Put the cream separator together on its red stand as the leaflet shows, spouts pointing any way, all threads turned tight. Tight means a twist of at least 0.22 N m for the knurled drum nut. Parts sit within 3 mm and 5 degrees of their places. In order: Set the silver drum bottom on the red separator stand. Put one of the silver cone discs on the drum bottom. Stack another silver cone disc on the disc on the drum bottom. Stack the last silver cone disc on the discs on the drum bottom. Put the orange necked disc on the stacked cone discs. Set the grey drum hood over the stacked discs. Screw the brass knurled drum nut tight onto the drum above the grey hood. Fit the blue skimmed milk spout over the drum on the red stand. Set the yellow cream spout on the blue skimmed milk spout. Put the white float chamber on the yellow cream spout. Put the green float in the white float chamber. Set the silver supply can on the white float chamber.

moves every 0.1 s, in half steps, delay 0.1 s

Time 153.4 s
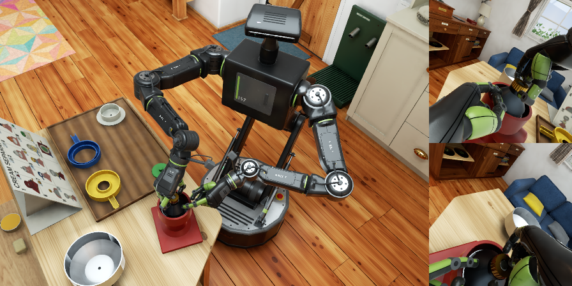C549 R473756407500600501454501411029t518515607i516574608m507544574r490540566l478539560e444708495 L487763418411541519523505597000t532422595i529392622m506460564r490463559l478462554e608742415

R496500500497410499500t499502500
R497496499499414498500
R497498499499414498500 Li495522505
R497498499499412498500
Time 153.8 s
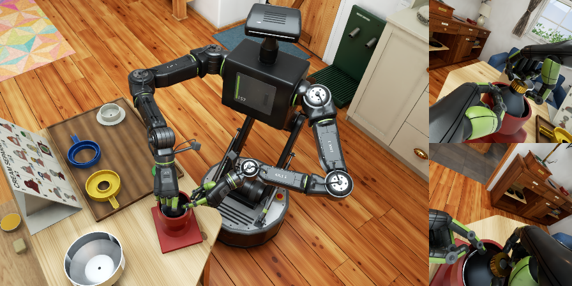C549 R473756407500600501521501402025t517519606i516574608m507544574r490540566l478539560e440712501 L487763418411541519523505597000t532422595i529391622m506460564r490463559l478462554e608742415

R496500500499410498500 Li495521505
R498500501497410499500
R499500503497422499500
R499498503498434501500 Li494521504
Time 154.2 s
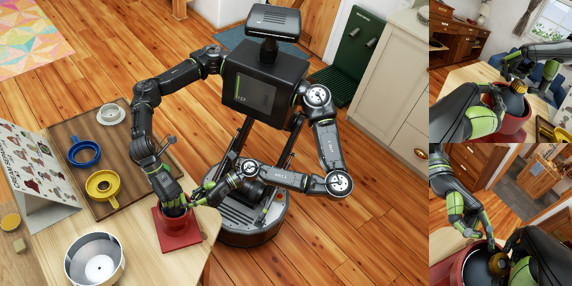C549 R473756406500600500577500436025t517519606i516574608m507544574r490540566l478539560e446718493 L487763418411541519523505597000t532422595i529391622m506460564r490463559l478462554e608742415

R496498501500442500500 Li494520504
R496498501500450500500
R499500503500470500500
hold
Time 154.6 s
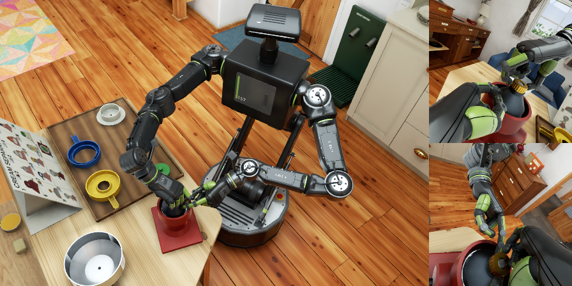C549 R473755406501600500597499475025t517519606i516574608m507544574r490540566l478539560e460715481 L487763418411541519523505597000t532422595i529391622m506460564r490463559l478462554e608742415

Li495519504
hold
hold
hold
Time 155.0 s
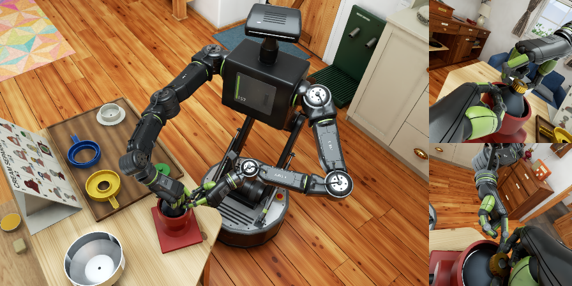C549 R473756406501600500598499479025t517519606i516574608m507544574r490540566l478539560e463715479 L487763418411541519523505597000t532422595i529391621m506460564r490463559l478462554e608742415

R496500501 Li495519505
R496500500
hold
Li495519505
hold
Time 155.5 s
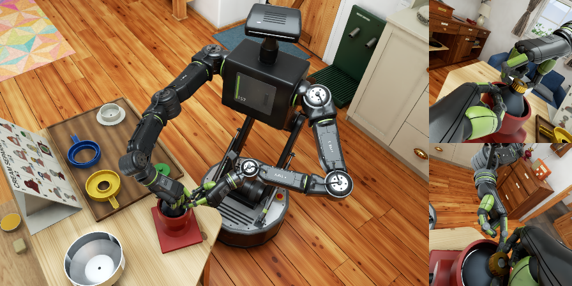C549 R473756406501600500598500479025t517519606i516574608m507544574r490540566l478539560e464714479 L487763418411541519523505597000t532422595i529390621m506460564r490463559l478462554e608742415

Ri500499500
R497500503t500504500i500495500
R498500505500504500500
R498498505500506500500t500504500i500495500
R498498505499508498500i500495500
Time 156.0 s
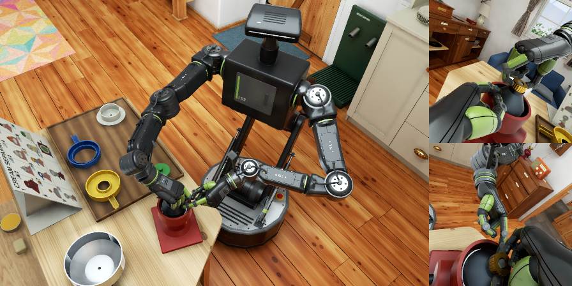C549 R473756406500600500597500477019t516522607i517570608m507544574r490540566l478539560e461715480 L487763418411541520523505597000t532422595i529390621m506460564r490463559l478462554e608742415

R499498503499508498500t500498500i500499500
R497500503500508500500t501506498i501493497m500500499r500500499l500500499 Li494519504
R496500501500524500500t502514495i503487493m500500497r500500497l501500497
R494500502500550500500t502520493i503483491e440510549
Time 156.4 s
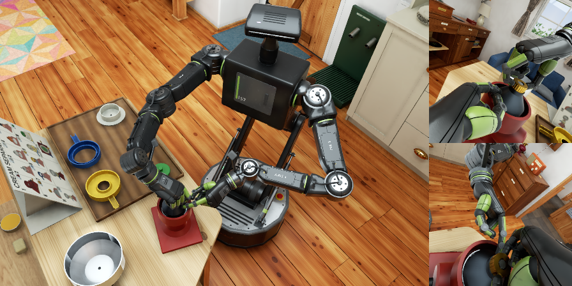C549 R473756406500600500595500470018t516523606i517567607m507544574r490540565l478539559e459716482 L487763418411541520523505597000t532422595i529390621m506460564r490463559l478462554e608742415

R495498504500568500500m500500497r500500497
R495498504500576500500t504520492i503482491m500500497r500500497l501501498 Li494519505
R494500502498584501500m500500497l501500498
R494500500498584501500m500500497r500500497l500500498 L488518524i494521506
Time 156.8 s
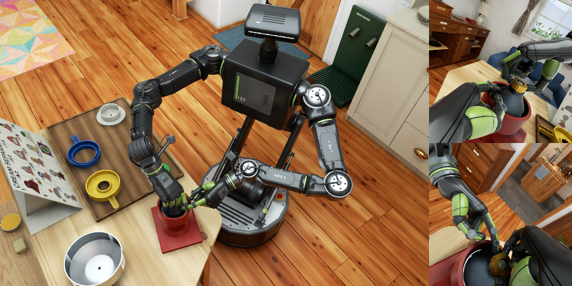C549 R473756406500600501569501428016t512524606i518567607m507544569r490540561l479540556e446718493 L486763418411541520524504597000t532422595i529385619m506460564r490463559l478462554e607742415

R494500502497562499500m500500497r500501497l500500498e480478525 L488518524i494524507
R494500502499542498500
R494500502500532500500t508519492m500500497r500501497l500501498 L488518524
R494500502500532500500 L489518526
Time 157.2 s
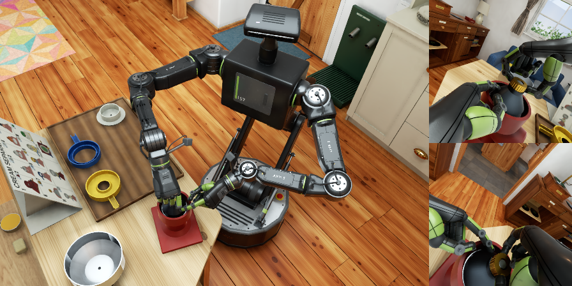C549 R473755406501600500535500406016t512525606i519567607m507544566r490541558l479540553e440714500 L485764418411541521525504597000t532422595i530382617m506460564r490463559l478462554e607742415

R494500502500532500500 L489518528i493529509
R494500502500530500500t510520491m500501498r500501499l500501499 L489518528i492532509
R494500502500530500500 L489518528i492534510
R494500500501532502500 L490520530i491536510
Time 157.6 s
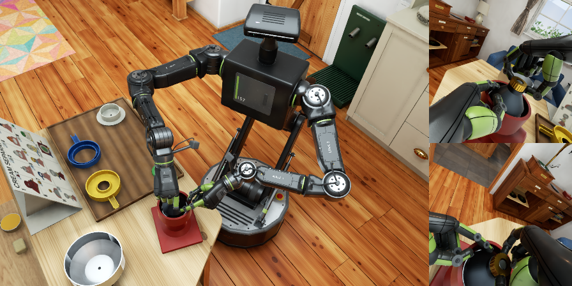C549 R473755406501600500515499401016t512525606i519567607m507545563r490542557l478541552e439712501 L484764418411541521525504597000t532422595i531379616m506460564r490463559l478462554e606742415

R499498503500494500500r500501499 L490520530i491537510
hold
Li491538510
hold
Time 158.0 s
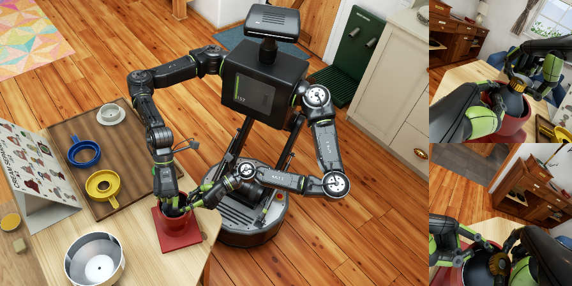C549 R472755407501600500516499401017t514524607i519567607m507545563r490543556l478541551e439712502 L484764418411541520524505597000t532422595i531379616m506460564r490463559l478462554e606743415

Li490538510
Rt506514494i501487494
R501498502500498500500t502504499i500496499 L491522531
R501498502500496500500t500499500i500501500 L489522532
Rt499496500i500503500
Rt500494501i500507500m500500501r500500501
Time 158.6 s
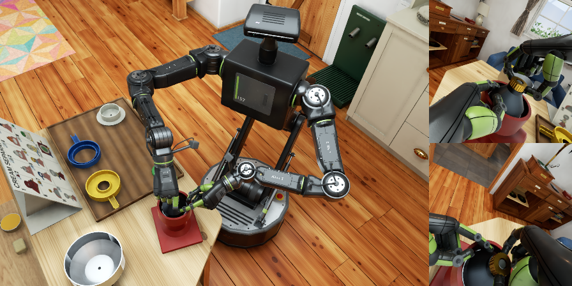C549 R473755407501600500518499402017t514524607i518568608m507545563r490543556l478541551e439712501 L484764418411541520524505597000t532422595i531379616m506460564r490463559l478462554e606743415

Rt501494501i499507500m500499505r500497503l500499504
Rt502497500i498504500m500498507r500498506l500499503
Rt502500499m500498508r500499504l501498506
Rm500500506r500500503
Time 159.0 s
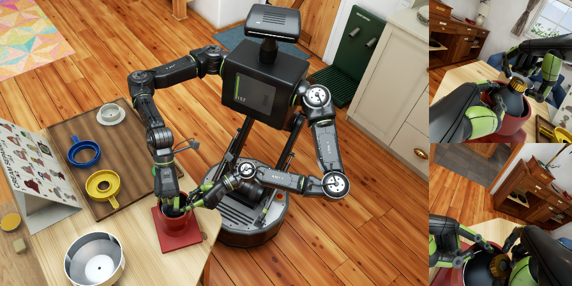C549 R473755406501600500518500402027t514518608i518575608m507544567r490540559l478540554e440712501 L484764418411541520524505597000t532422595i531380616m506460564r490463559l478462554e606743415

Rt501501499m500500504r500500502l501499504
Rr500500502 Li490538509
Rr500500502
Rm500500501r500500502l500500501
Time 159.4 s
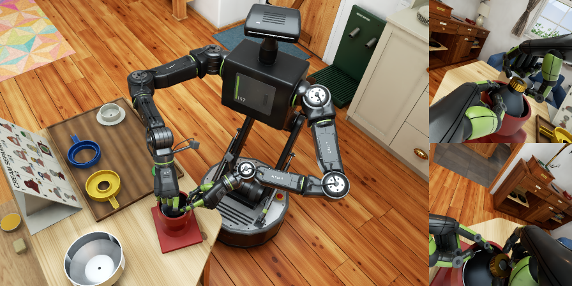C549 R473755406501600500517500402025t516519606i517575608m507543573r490540563l479539559e440712501 L484764418411541519524505597000t532422595i531380616m506460564r490463559l478462554e606743415

R498498505r500500502
R498498507r500500502 Li490538509
hold
hold
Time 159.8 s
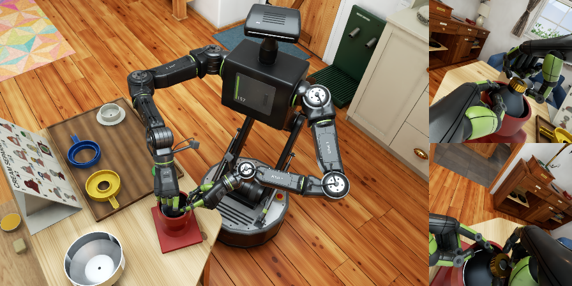C549 R473755407501600500517500402025t516519606i517575608m507543574r490540565l479539560e439712502 L484764418411541519523505597000t532422595i530381617m506460564r490463559l478462554e606743415

R497496503i499502500 L491520531i490538509
R497484503t500498500 L498512529
R497472503i500502500 L509504524
R500466504i500501500 L522496519
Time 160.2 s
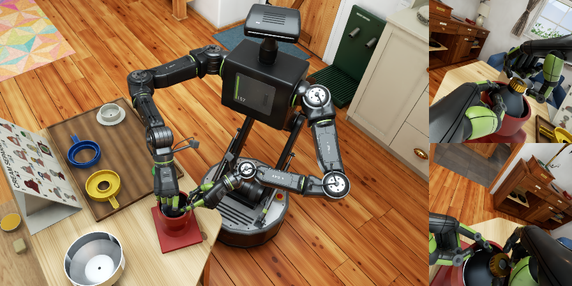C549 R473754407501600500517500402026t516519606i516576608m507543574r490540566l479539560e439712502 L485764418411541520524505597000t532422595i529382617m506460564r490463559l478462554e606743415

R500464504t500499500 L532490511i493533506
R499476503 L545484500i495528504e553462499
L556472485i499511501e565454503
L560472483i500501500e565460507
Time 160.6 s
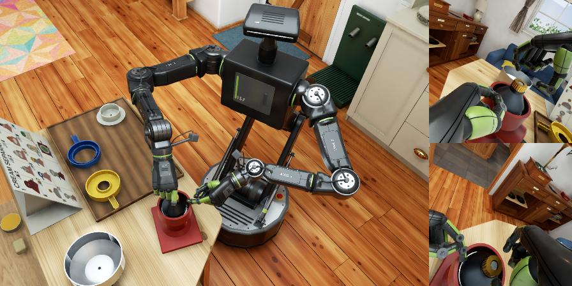C549 R472748407501600500517499401028t516517607i516577608m507543574r490540566l479539560e440709502 L492761419413542524528502596000t532422595i522416626m506460564r490463559l478462554e615738415

L549476488i504484499e550470508
L528486494t500499499i504479498
Li506482498
Li504489497
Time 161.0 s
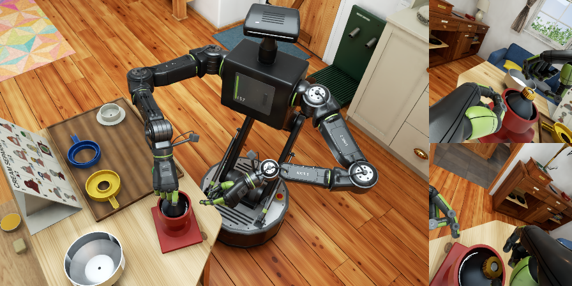C549 R473748407501600500517500402028t516517607i516577608m507543574r490540566l479539560e440709501 L502756416413542526529501596000t532423595i524406626m506460564r490463559l478462554e626732417

Li503491497
Li502493497
hold
R503498501
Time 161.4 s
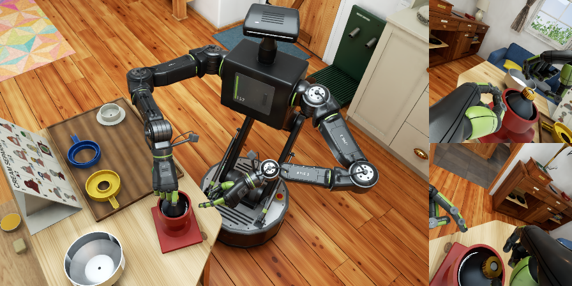C549 R472748407501600500517500402028t516517607i516577608m507543574r490540566l479539560e440709501 L502756416413542526529501596000t532422594i528392622m506460564r490463559l478462554e626731417

R503498501
hold
hold
Rt500499501i500502501m500500501
Rt501490509i500512504m499504511r500499505l500500501
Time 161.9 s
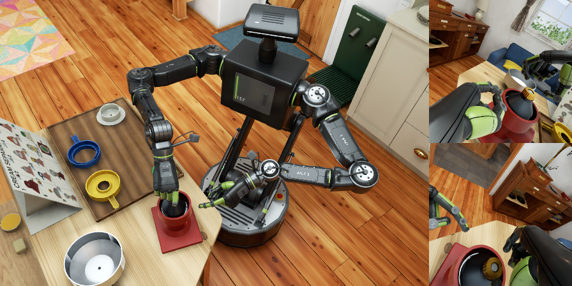C549 R473748407501600500517500402028t516517607i516577608m507543574r490540566l479539560e440709501 L502756416413542526529501596000t532422594i529390621m506460564r490463559l478462554e626731417

Rt502475513i501534506m497527535r498509529l501500515
Rt500461507i503544500m497565538r496543548l497520540
Rt498457492i505538494m499579521r496582535l492562539
Rt496471488m500558501r498579510l489583509
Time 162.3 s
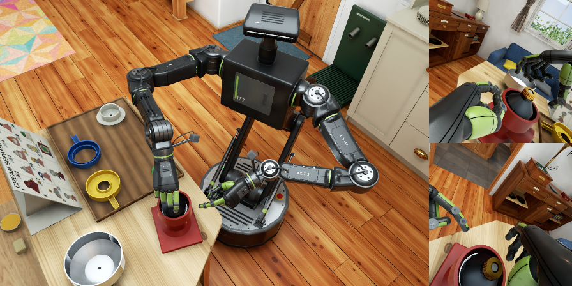C549 R473748407501600500517500402096t517486619i518616613m503584615r487561608l478545589e440709501 L502756416413542526529501596000t532422594i529390621m506460564r490463559l478462554e626731417

Rt499485490i502508496m501526494r502545493l494563488
Rt500493494i501503499m500511495r502516493l499528483
Rt501498497m500506497r501508496l501508492
R491498510497504499500t500504503i500499501m500501500r500503500l501502498 L511492496500496500500
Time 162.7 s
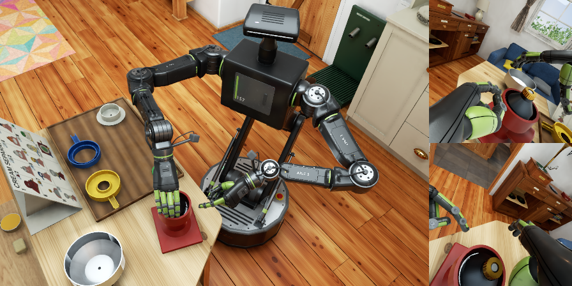C549 R473748407501600500517500402096t515464607i521630607m504628609r488626607l470621588e440709501 L502756416413542526529501596000t532422594i529390621m506460564r490463559l478462554e626731417

R476498522497512497500t500511507i500495503m500496502 L528484483500492500500
R458498536496520495500t500503502i500497502m500499501r500498502e472496545 L547476467500486500500
R445496545493528494500t500512507i500492505m500496502 L564470456500480500500
R436498551493532492500t500499500i500501500m500501500 L575464450500478500500
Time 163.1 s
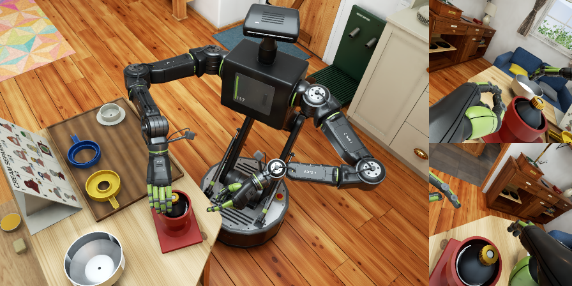C549 R466748412503600497506497400096t515470611i521626609m504627610r488628608l470622587e436709507 L509753410411542519521500598000t532422594i529390621m506460564r490463559l478462554e631729419

R435500553492534490500t500509505i500496502m500497501 L576462447500478500500e562468532
R434502551492534490500t500493496i500503499m500502500 L577462444500476500500e556468534
R434504551494534490500t500493496i500501500m500500501 L577462444500476500500e555472537
R436506551495534491500 L579464444500476500500e549476539
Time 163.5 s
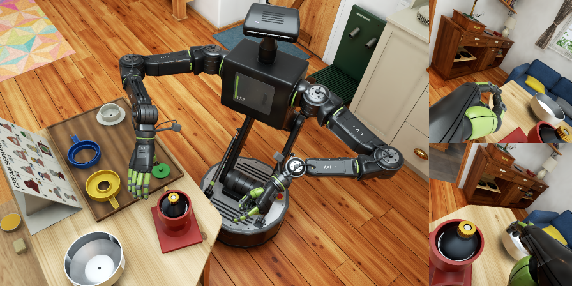C549 R452748422508599489480491402096t515473613i521625611m504627611r488627608l470622587e429710522 L526745397409542503503500600000t532422594i529390621m506460564r490463559l478462554e645723426

R438506550493534492500 L579464444500476500500
R440508549493534492500 L575464445500476500500
R442510548492534490500 L569466450500478500500
R443508546492534490500 L557470459500482500500
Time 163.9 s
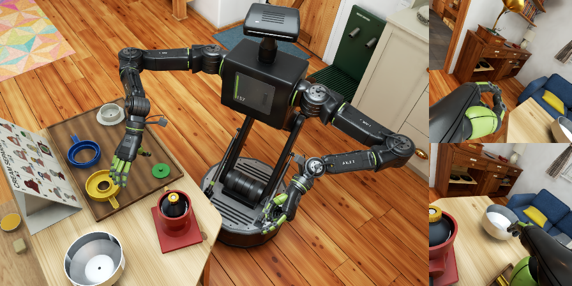C549 R439750433511598481455488412096t515467610i521626610m504626612r488627608l470622587e426713536 L543737384410542487485500599000t532422594i529390621m506460564r490463559l478462554e655718434

R443510546493534492500 L544478470499486498500
R442514548495534491500 L527486481497492499500
R442516548495534491500 L510492494498496501500
R437518552493534492500
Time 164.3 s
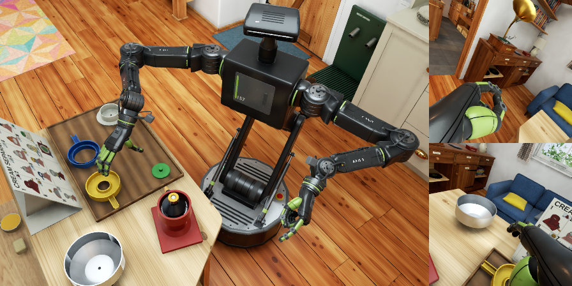C549 R426753442512595473433487427096t515467610i521626610m504626612r488627608l470622587e425716548 L551734378412542479477501597000t532422594i529390621m506460564r490463559l478462554e659717439

R428522558493532492500
R423526562492532490500e507502557
R423528562492534490500
R426526559493536492500
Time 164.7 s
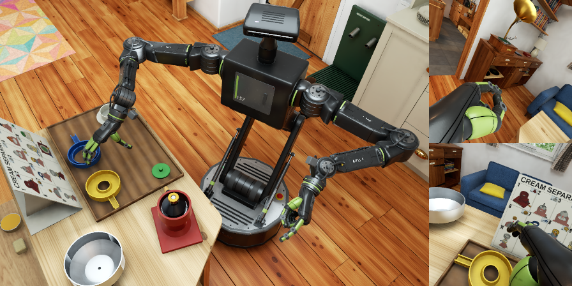C549 R410758454510593464416489447096t515467610i521626610m504626612r488627608l470622587e426717560 L551734378412542479477501597000t532422594i529390621m506460564r490463559l478462554e659717439

R430528557493536492500
R433528554493534492500
R435530553493534492500
R435532553493534492500
